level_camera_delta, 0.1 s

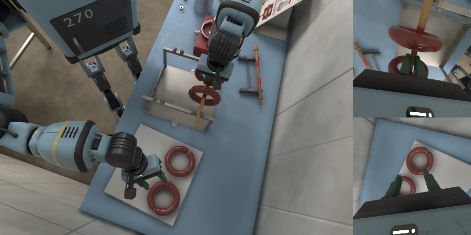R -42 691 4, 37 85 -38, -92 27 -30, 56. L 149 658 365, 0 100 2, -95 -1 31, 13. Base. Camera 851, 4 95 32, 100 -4 0

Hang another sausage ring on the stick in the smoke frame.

R489517462484504508500 L500499500500500500487 B500500500
